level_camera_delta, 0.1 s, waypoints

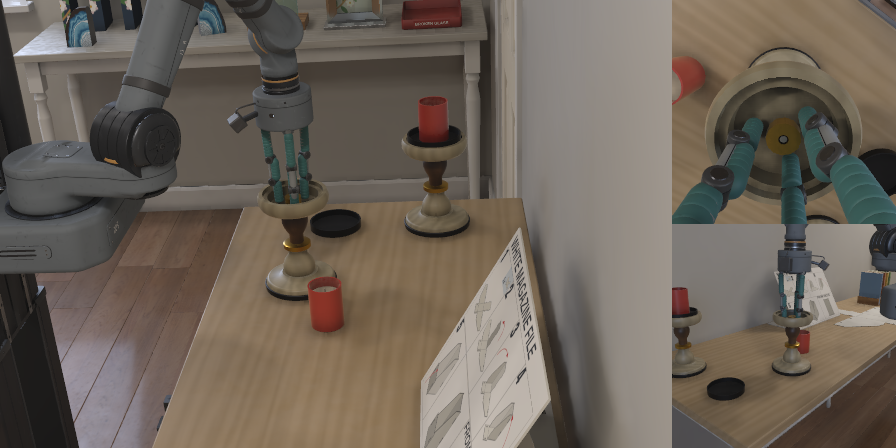R -133 751 1713, 0 100 0, -94 1 35, 38. Base. Camera 931, -3 43 90, 100 7 0

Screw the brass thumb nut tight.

R500501500500446500500 B500501500
